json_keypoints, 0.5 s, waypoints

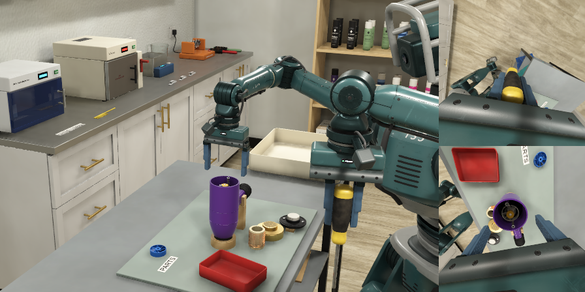R 419 -327 1059, 1 -1 -100, 77 -64 1, 96. L 428 299 1214, 0 0 -100, 88 -47 0, 29. Base. Camera 868 1019 1622, -29 -90 -33, -95 30 2
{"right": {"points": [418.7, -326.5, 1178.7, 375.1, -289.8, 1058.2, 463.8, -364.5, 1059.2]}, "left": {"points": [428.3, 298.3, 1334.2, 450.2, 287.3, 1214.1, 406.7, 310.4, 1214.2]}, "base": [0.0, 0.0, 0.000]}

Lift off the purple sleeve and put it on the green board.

{"right": {"points": [418.1, -327.8, 1178.5, 374.7, -290.9, 1058.0, 463.5, -365.5, 1059.0]}, "left": {"points": [428.1, 296.7, 1334.9, 437.4, 292.7, 1214.9, 418.9, 302.6, 1215.0]}, "base": [0.8, 1.4, 0.022]}
